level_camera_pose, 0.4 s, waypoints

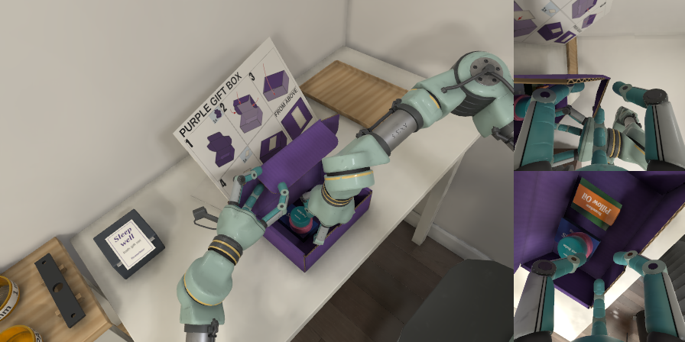R 54 715 433, -16 97 17, 66 24 -71, 48, tips 0 -31 147, 28 16 147, -29 16 147. L -58 583 454, 45 0 89, -44 -87 23, 51, tips 0 31 147, 31 -16 147, -29 -17 147. Base. Camera 798, -10 76 64, 99 13 0
R513679358484597517566524429048t500500500i500500500m500500500 L485646363545500589456413523051t500500500i500500500m500500500 B500500500

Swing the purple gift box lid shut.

R516670361482597518568525431039t500505500i497498500m503499500 L479640362546510588451420534032t500490498i487506497m512507496
